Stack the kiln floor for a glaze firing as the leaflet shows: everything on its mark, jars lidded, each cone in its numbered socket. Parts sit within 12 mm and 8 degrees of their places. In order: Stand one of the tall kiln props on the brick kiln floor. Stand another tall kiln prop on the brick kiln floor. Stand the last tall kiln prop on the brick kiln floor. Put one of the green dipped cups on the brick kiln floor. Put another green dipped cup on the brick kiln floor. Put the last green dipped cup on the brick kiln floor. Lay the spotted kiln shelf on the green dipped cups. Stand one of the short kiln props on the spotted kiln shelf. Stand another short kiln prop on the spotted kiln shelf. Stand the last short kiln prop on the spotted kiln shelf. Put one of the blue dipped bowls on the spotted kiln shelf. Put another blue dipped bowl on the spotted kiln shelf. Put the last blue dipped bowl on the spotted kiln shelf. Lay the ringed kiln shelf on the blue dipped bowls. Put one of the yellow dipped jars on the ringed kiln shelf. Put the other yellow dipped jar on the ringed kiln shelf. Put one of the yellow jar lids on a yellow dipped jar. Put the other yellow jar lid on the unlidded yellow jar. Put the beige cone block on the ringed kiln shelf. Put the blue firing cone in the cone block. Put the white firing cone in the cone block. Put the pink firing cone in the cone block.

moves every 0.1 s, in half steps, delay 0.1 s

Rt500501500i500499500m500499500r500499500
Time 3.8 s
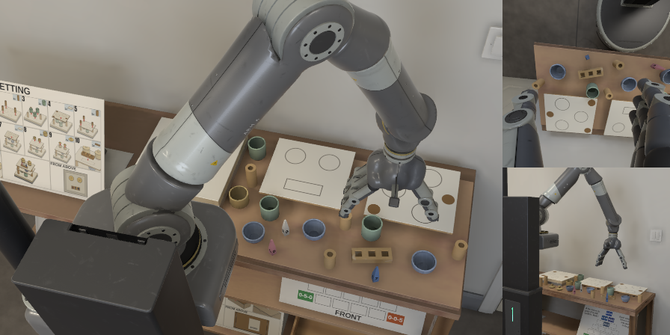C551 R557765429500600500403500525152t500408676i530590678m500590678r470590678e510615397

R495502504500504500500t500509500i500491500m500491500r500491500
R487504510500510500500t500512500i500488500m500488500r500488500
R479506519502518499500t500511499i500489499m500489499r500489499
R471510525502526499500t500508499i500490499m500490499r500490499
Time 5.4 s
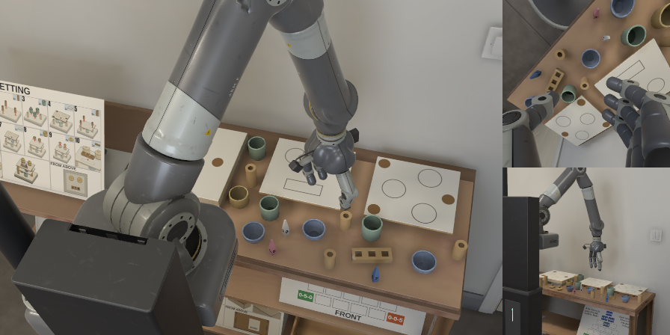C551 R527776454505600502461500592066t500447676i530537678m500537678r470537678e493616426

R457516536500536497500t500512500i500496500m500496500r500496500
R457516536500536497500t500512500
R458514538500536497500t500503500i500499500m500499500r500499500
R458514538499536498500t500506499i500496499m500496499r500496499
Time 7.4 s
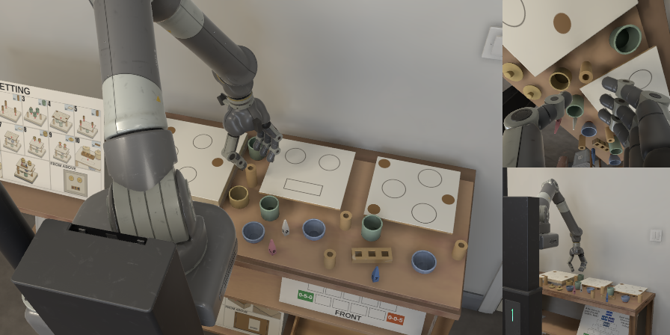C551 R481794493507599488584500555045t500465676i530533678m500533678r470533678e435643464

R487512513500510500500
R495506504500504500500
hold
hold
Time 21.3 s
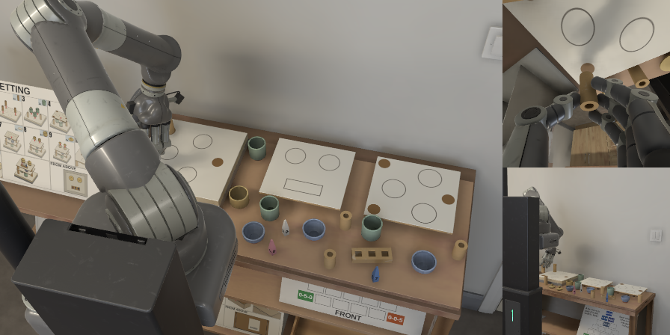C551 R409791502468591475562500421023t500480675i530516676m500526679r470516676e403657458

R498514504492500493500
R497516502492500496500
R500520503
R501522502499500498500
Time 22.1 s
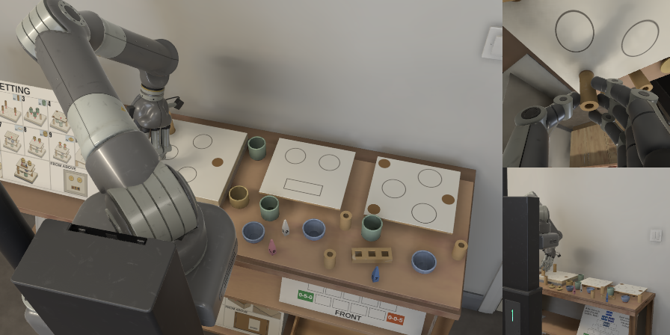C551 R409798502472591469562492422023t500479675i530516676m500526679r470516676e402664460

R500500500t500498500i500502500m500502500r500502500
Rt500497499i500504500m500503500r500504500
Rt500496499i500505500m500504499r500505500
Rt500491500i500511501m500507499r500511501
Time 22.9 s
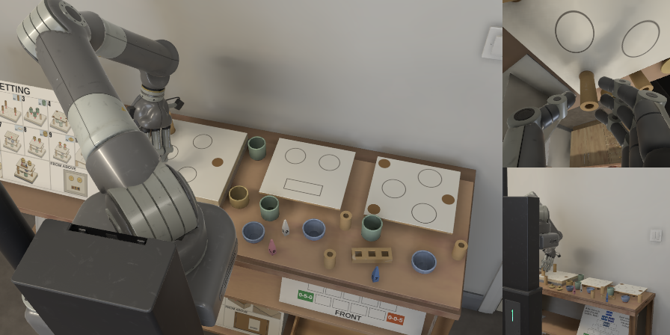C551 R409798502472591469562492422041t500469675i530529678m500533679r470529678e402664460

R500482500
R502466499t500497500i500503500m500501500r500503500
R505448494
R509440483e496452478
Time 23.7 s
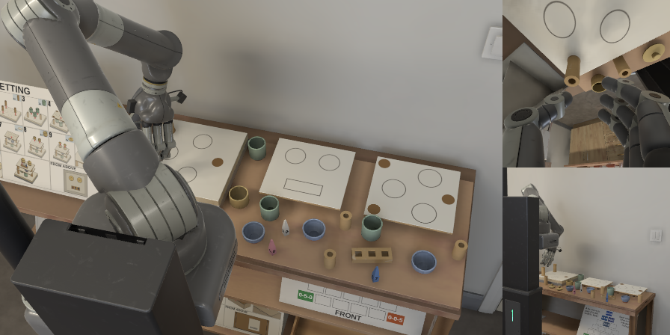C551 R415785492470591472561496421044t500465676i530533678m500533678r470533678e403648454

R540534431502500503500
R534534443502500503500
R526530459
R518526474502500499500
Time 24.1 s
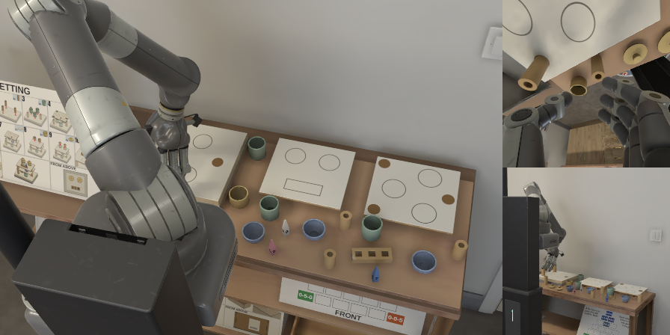C551 R424793478468591475561500421045t500465676i530533678m500533678r470533678e407648456

R507516487
R504504495500498500500
hold
hold
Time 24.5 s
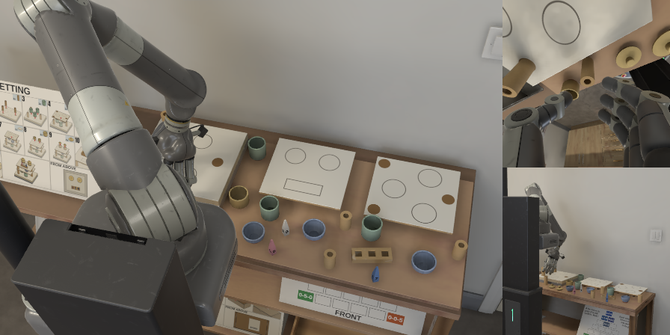C551 R426795475468591475562500421045t500465676i530533678m500533678r470533678e408649457

R499522498
R499542498
R500550500
R501548502
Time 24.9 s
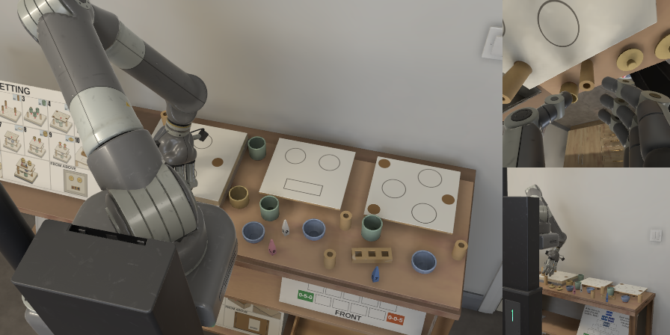C551 R426801475468591474562500421045t500465676i530533678m500533678r470533678e408655460

R500538500
R500526500
R500514500
hold
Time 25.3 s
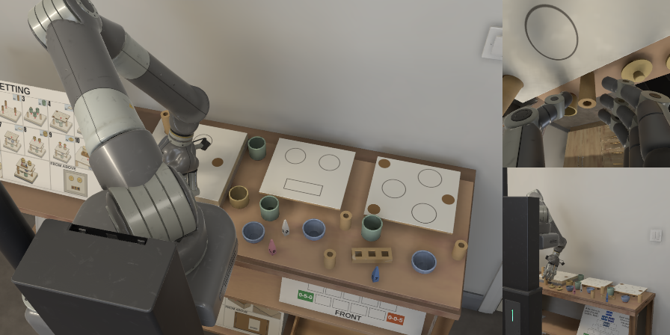C551 R426809475468591474562500421045t500465676i530533678m500533678r470533678e408661463

hold
Rt500504500i500496500m500495500r500496500
Rt500512500i500488500m500487500r500488500
Ri500488500r500488500
Rt500501500i500499500m500499500r500499500
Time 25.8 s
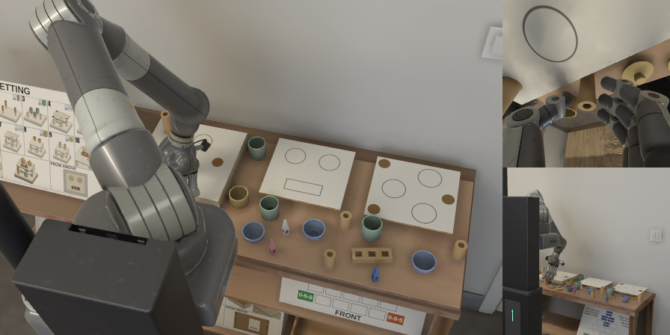C551 R426809475468591475562500421032t500471676i530527678m500526679r470526678e408661462

Rt500505499i500498499m500497499r500498499
Rt500508497i500497498m500494497r500497498
R500496500t500513496i500493498m500491497r500493498
R500482500m500492498
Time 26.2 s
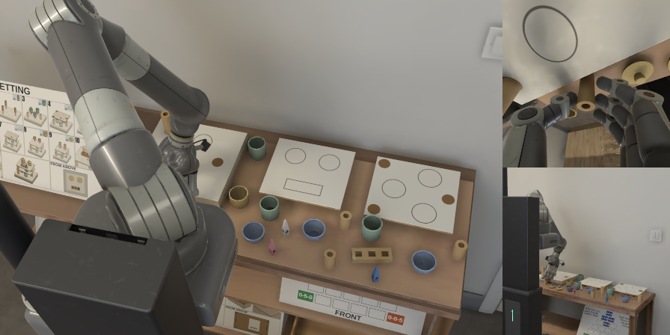C551 R426809475468591475562500421025t500476675i530522677m500524678r470522677e408660462

R500464500t500508498m500491498
R505446504t500507498i500498500m500489497r500498500
R513434510i500498500m500487496r500498500e501452479
R532434531e514462489
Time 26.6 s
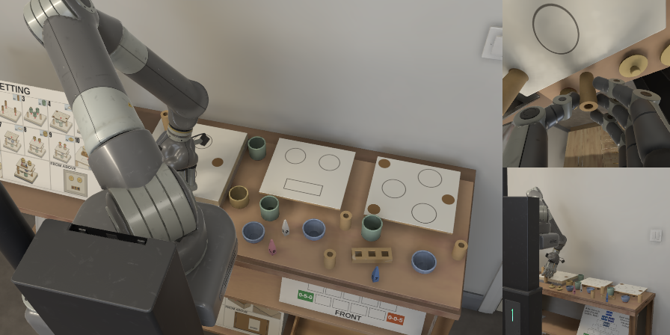C551 R426800476468591475562500421024t500478674i530518676m500526679r470518676e408652459

R552444551t500507498e532478505
R566462565e544500521
R574480572
R574492572
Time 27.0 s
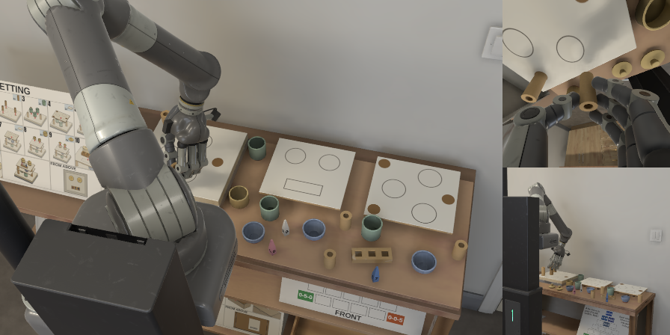C551 R438789488468591475562500421024t500478675i530517676m500525679r470517676e417650462

R572498570
R564504562
R552508551
R537512537
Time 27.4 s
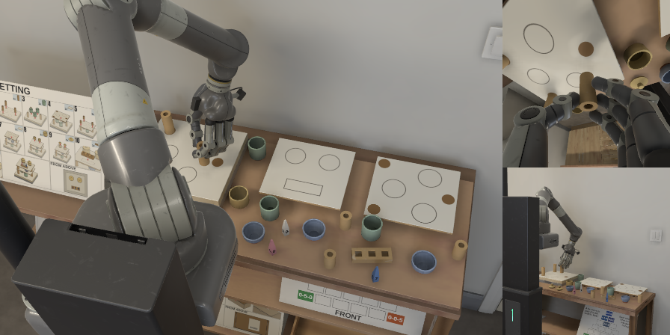C551 R453789503468591474562500422024t500478675i530517676m500525679r470517676e428658469

R524512524
R511508511
hold
hold
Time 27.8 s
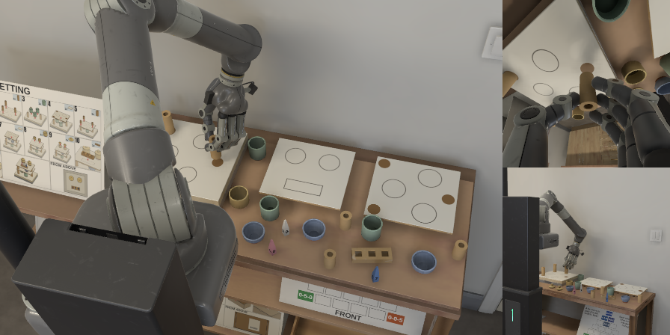C551 R457792507468591474562500422024t500478675i530517676m500525679r470517676e431661471

hold
R498508501498500497500
R498516504495500494500
R497524502495500494500
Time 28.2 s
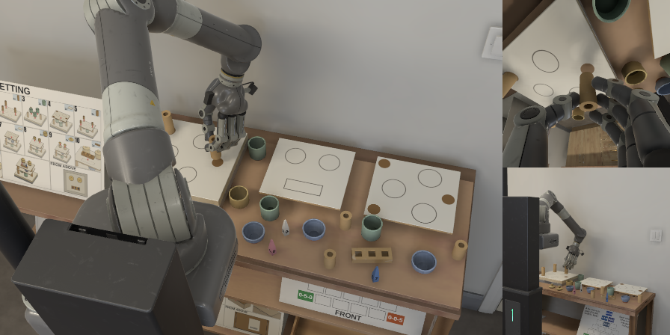C551 R457793507469591473562498421024t500478675i530517676m500525679r470517676e430663471

R498526501
R500522500
R502516499500500500500t500505499i500499500m500489497r500499500
Rt500502500i500499500m500496499r500499500
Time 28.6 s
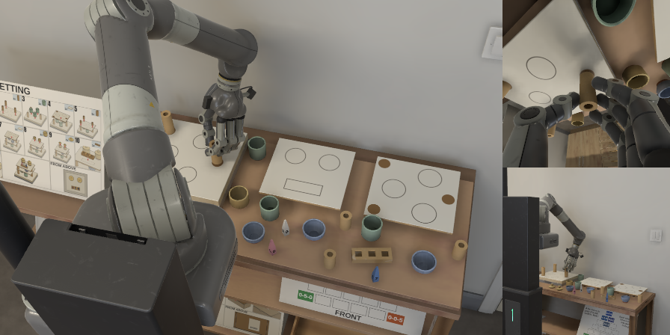C551 R457798507471591472562495421024t500478675i530517676m500525679r470517676e430668472

Rt500499500i500501500m500501500r500501500
R500500500t500498500i500503500m500502500r500503500
Rt500497499i500505500m500503499r500505500
Rt500496499i500505500m500504499r500505500
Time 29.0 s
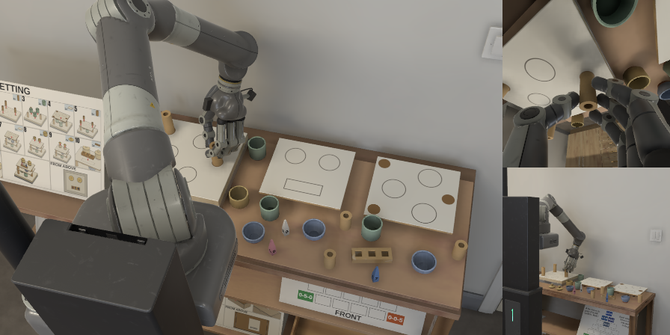C551 R457798508471592472562495422028t500477675i530518676m500528679r470518676e429668472

Rt500492500i500510501m500506499r500510501
Rt500492501i500510502m500503500r500510502
Rm500501500
Ri500505501m500499500r500505501
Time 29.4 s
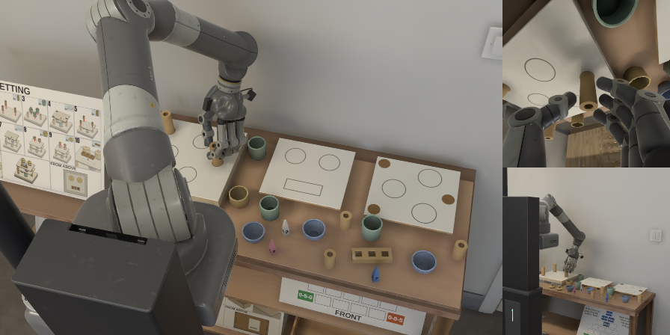C551 R457798508471592472562495422039t500470675i530528677m500532678r470528677e429668472

R500496500t500495501i500505500m500502500r500505500
R500480500t500487500i500513500m500511500r500513500
R502458499i500512500r500512500
R512438493t500490500
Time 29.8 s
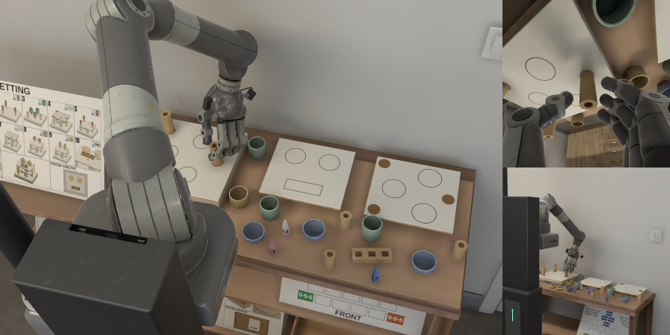C551 R457795508471592472562495422052t500462676i530537678m500537678r470537678e429664471

R525430483500500500500e499450483
R554442468503500498500
R577464453504500495500r500501500
R591488444504500495500
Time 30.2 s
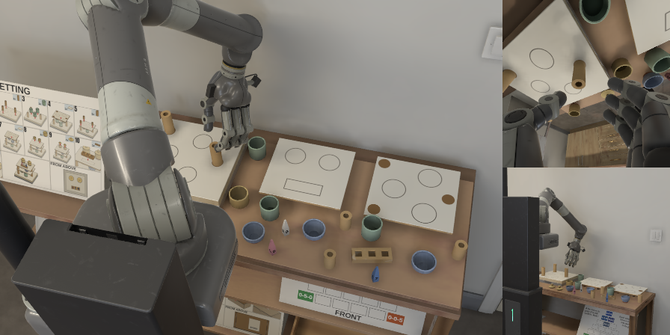C551 R465782503473593474562496421064t500455676i530542678m500542678r470542678e431653468

R594504442504500495500
R594512445504500495500
R594516445505500496500
R594518442506500495500
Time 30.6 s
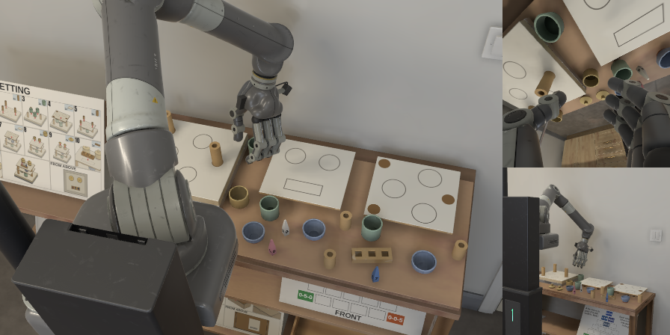C551 R486783490476594477562497421064t500455676i530542678m500542678r470543678e442651468

R594518442505500494500e548506506
R591516444505500494500
R591516444505500494500
R594516445505500494500
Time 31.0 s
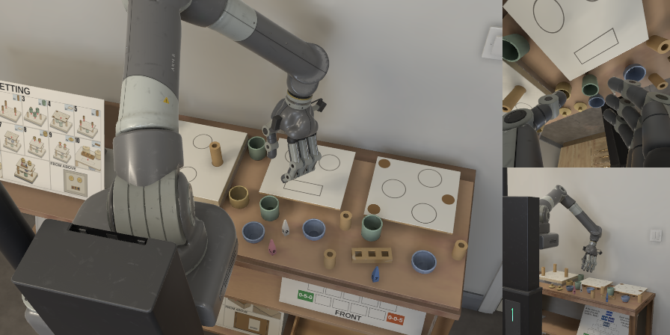C551 R507787478479596482561498421064t500455676i530542678m500542678r470543678e455653469

R595518443505500494500
R593518443507500492500
R591516444507500492500
R591516444505500494500
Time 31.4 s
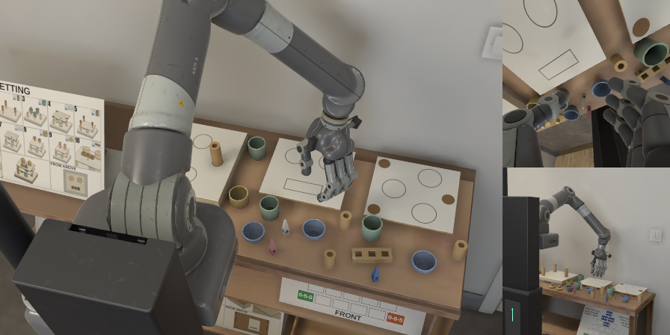C551 R528791466484598486561499421064t500455676i530542678m500542678r470543678e472655468

R591518444505500494500e570522486
R585520449506500495500
R574520455505500494500
R556518464504500495500
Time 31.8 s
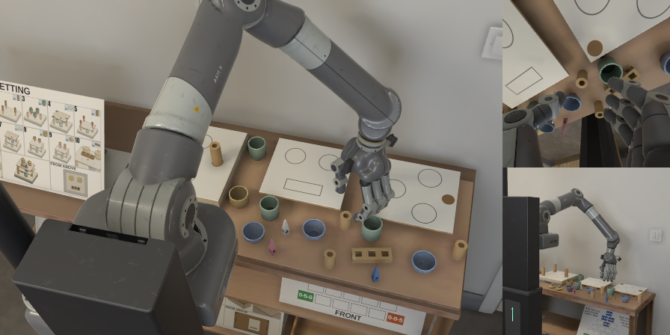C551 R548796455487599490561500421064t500455676i530542678m500542678r470543678e487659464

R537518476
R520512490
R506504498500500497500
hold
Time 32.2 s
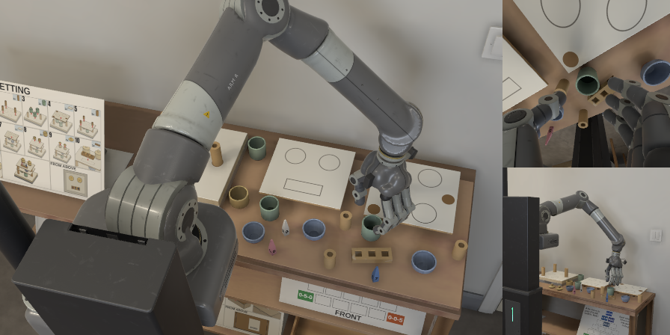C551 R555799450488599491562500421064t500455676i530542678m500542678r470543678e492662463

hold
R499520498
R499542498
R499550498
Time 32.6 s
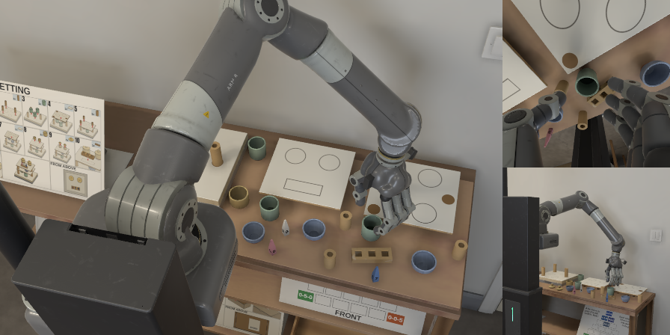C551 R555802450489599491562500421064t500455676i530542678m500542678r470543678e493665463

R500548500
R498538501
R500526500
R500514500
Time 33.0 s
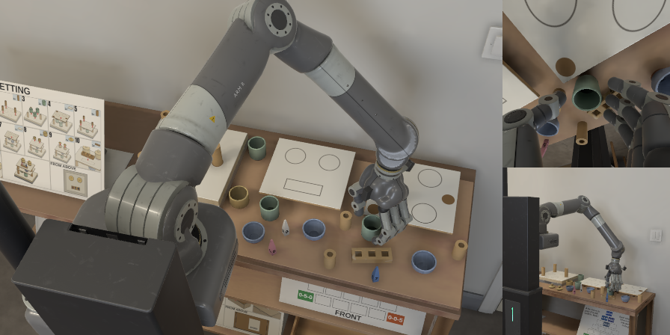C551 R555811450489599491562500421064t500455676i530542678m500542678r470543678e495671464

hold
hold
Rt500504500i500496500m500496500r500496500
Rt500512500i500488500m500488500r500488500
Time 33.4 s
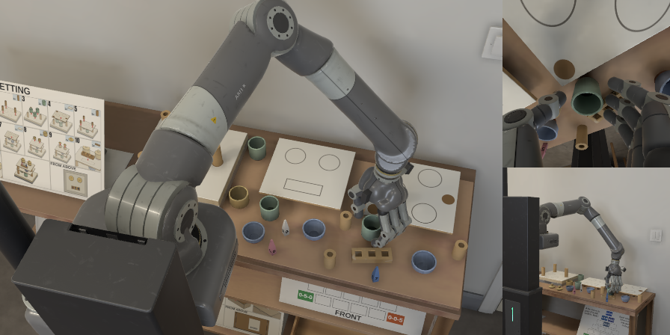C551 R555813450489599491562500421063t500455676i530542678m500542678r470542678e496672464

Rt500512500m500488500
Rt500501500i500499500m500499500r500499500
Rt500505499i500498500m500498500r500498500
Rt500510498i500495499m500495499r500495499
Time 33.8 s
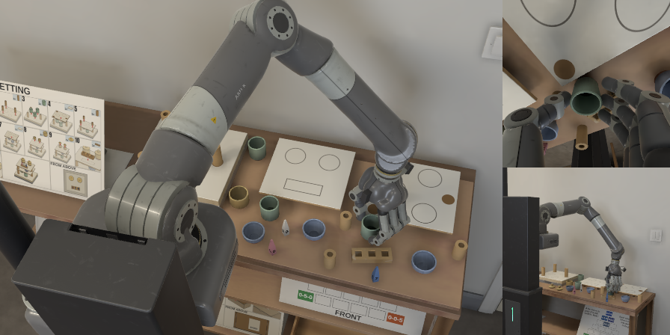C551 R555813450489599491562500421048t500463676i530534678m500535678r470535678e496672464

Rt500514497i500492499m500491499r500492499
hold
R500496500t500510498i500495499m500490498r500495499
R499482498m500488497
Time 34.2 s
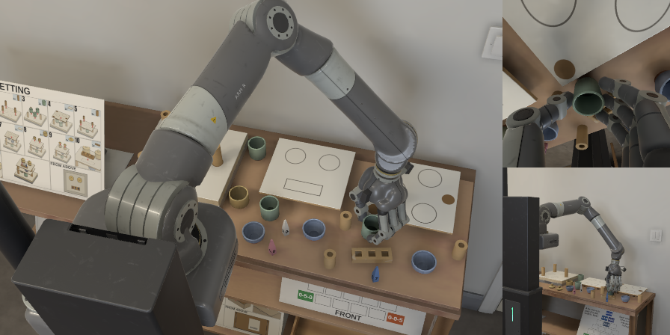C551 R555812450489599491562500421041t500470675i530527677m500534679r470527677e495671464

R500462500t500507499m500490498
R495440504500498500500t500505499i500500501r500500501
R486426508500494500500t500503500i500501501m500492499r500501501e467444500
R464426525500486500500t500501500i500502501r500502501e448440505
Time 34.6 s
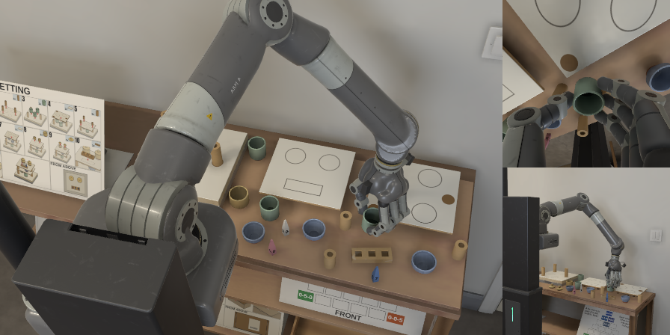C551 R554800451490599491563500422042t500469676i530526677m500534679r470526677e491662463

R441434541498478501500i500502500m500493498r500502500e431440508
R423450555498472501500t500501499i500502500r500502500e422450510
R415466561498468501500i500502500m500494498r500502500e420462511
R412480563498468501500t500501499m500495499e422470510
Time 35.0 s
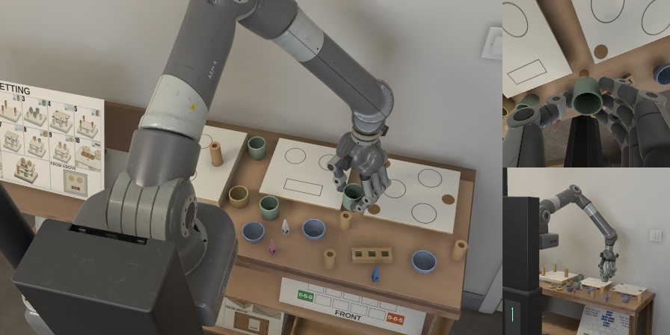C551 R538789462492599489577500437042t500467676i530528678m500533678r470528678e474650465

R412486563498466501500t500504499m500494499e424476506
R410488563500466503500t500507499i500498500m500493499r500498500e424480503
R408488564501466502500t500510497i500496499m500491498r500496499
R410488563500468500500t500511497
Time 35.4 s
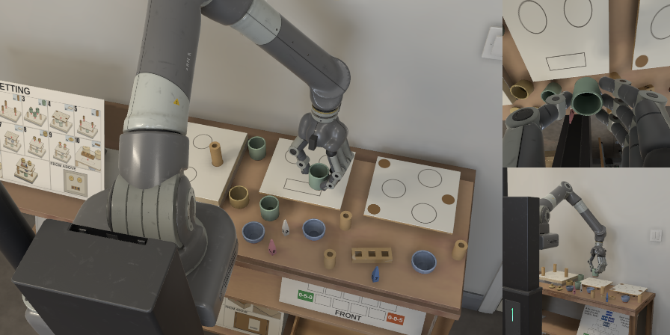C551 R518786476494599488591500459042t500468676i530527677m500533679r470527677e457645465

R411490562498468501500t500508498m500491498
R412490563498466501500t500505499i500501500m500492498r500501500
R412490563500466500500t500503500
R410488563501466502500i500502501m500493499r500502501
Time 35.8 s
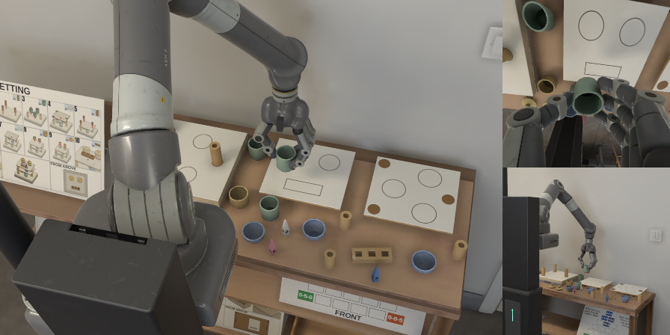C551 R498784489498599486599500484042t500469675i530526677m500534679r470526677e442642464

R411488564501466502500t500502500i500502501r500502501
R411488564500468500500
R410488563500468500500
R411488562500466500500t500502500i500501500m500495499r500501500e447508493
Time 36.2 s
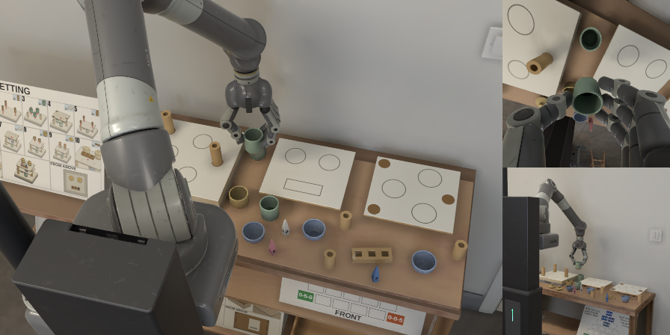C551 R478781503502599486600500509042t500467676i530527678m500533679r470527678e430642462

R411490562501466502500e449512494
R412494563501466502500t500501499i500502500r500502500e458514495
R411498562500468500500
R414512559500468500500
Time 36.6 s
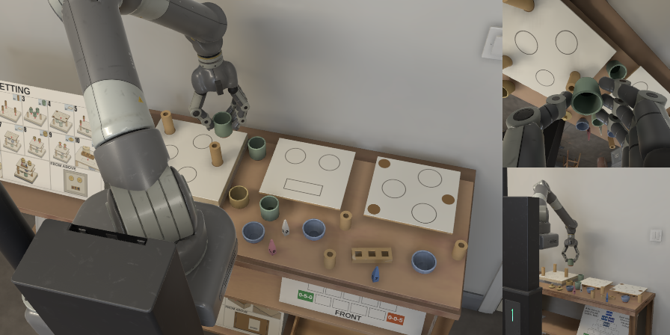C551 R458779517505599487594500535043t500466676i530529678m500533679r470529678e420646461

R420528557500470500500t500504499i500499500m500495499r500499500
R444548541501478502500t500507499i500498500m500493499r500498500
R467560523501488502500t500510498i500496499m500492498r500496499
R489554509t500511498i500496499m500491498r500496499
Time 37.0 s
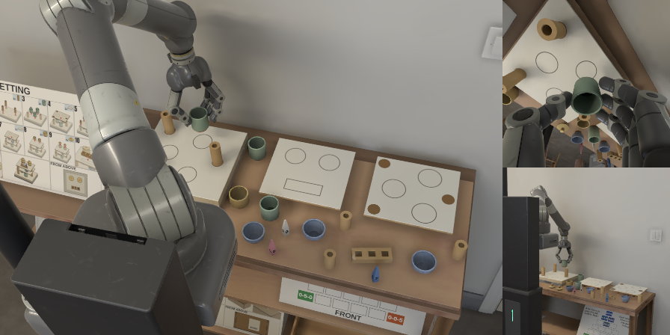C551 R445789526507599487586500550042t500468676i530527678m500533679r470527678e415656464

R498540501t500508498i500498499m500491498r500498499
R502522499t500505499m500492498
Rt500502500i500502501m500493499r500502501
Rt500501500
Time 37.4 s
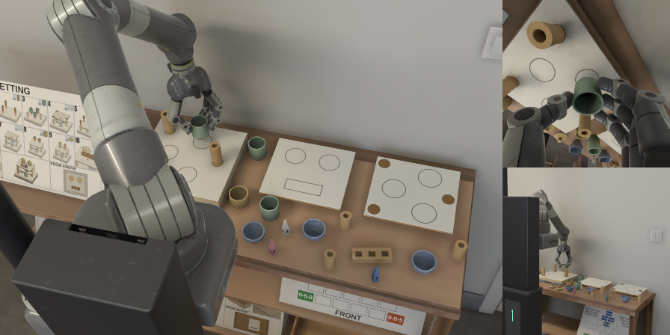C551 R444795526507599488586500550042t500469676i530525677m500534679r470526677e416660466

Ri500503501r500503501
R500502500t500501499m500494498
R500512500502500499500
R499522498505500496500m500495499
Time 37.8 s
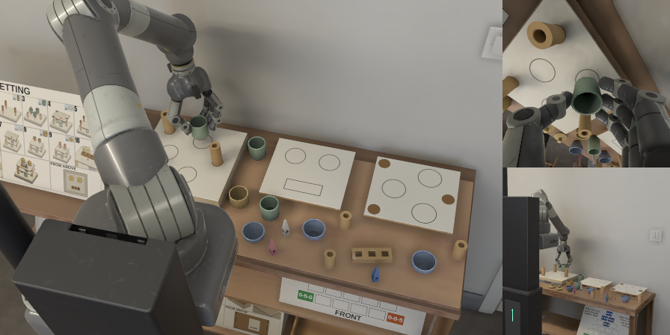C551 R445796526507599488586500550043t500467676i530528678m500532679r470528678e415660466

R498524497
R500522497t500506499i500499500m500494499r500499500
R503516500t500507499m500493499
R503512500t500505499m500495499
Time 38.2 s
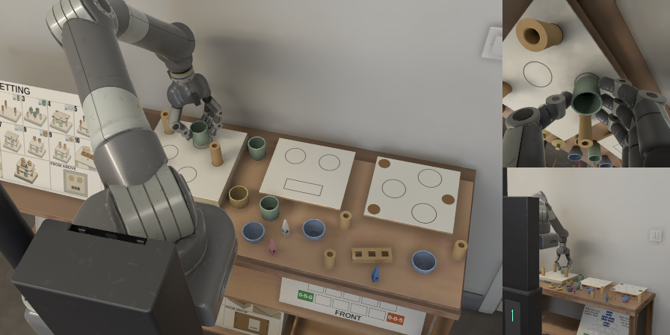C551 R444801526508599490586498550042t500467676i530527678m500533679r470528678e415663466

R500506500t500501500m500498500
Rt500498500i500502500m500501500r500502500
Rt500496500i500503500m500502500r500503500
Rt500495500i500505500m500503500r500505500
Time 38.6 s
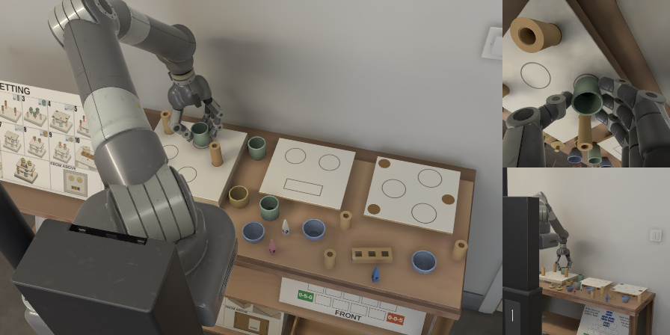C551 R444802526508599490586498550045t500466676i530528678m500535679r470529678e415664466

Rt500495500i500505500m500504500r500505500
Rt500492500i500511500m500507499r500511500
Rm500505499
hold
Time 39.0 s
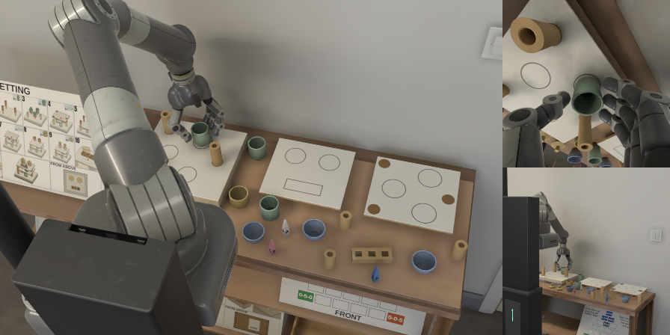C551 R444802526508599490586498550058t500459676i530538678m500540679r470538678e415664466

hold
R500498500
R500484500
R502466499t500498500i500503500m500502500r500502500
R503448498
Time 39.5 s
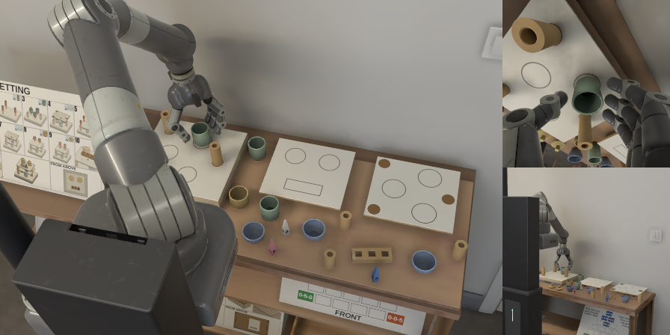C551 R444799526508599490586498550061t500457676i530541678m500541678r470541678e415661466

R510438497497496500500t500498500i500502500
R538446493495488496500
R567464491492482496500
R583492489490476497500
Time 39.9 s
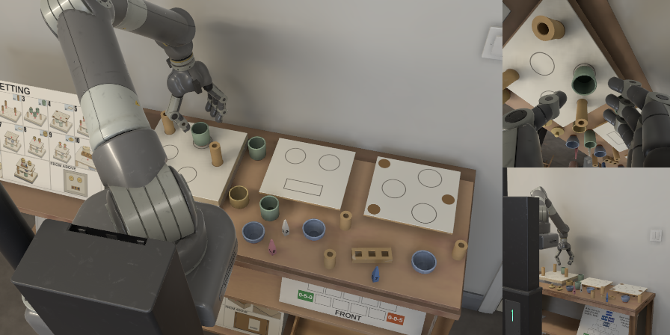C551 R450788525511599489583497556064t500455676i530543678m500543678r470542678e418653464

R590516488491474495500e535516519
R587530485491474495500e532528521
R581534487491476495500
R574532488494478495500
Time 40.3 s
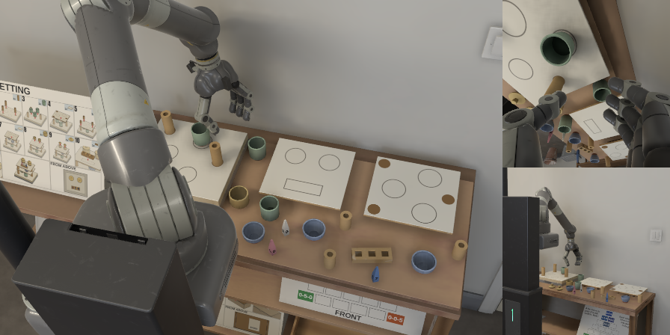C551 R469791522516597484571500571064t500455676i530543678m500543678r470542678e426658468

R563530489496482495500
R545526493498486497500
R529524495498490497500
R514514499
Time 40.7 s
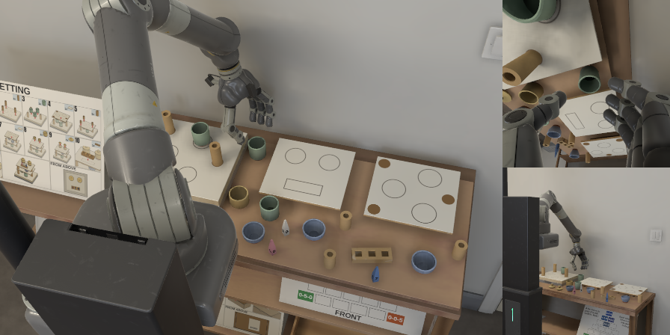C551 R482798520521596483561501579064t500455676i530543678m500543678r470542678e431663471

hold
R499500498
hold
R500504500
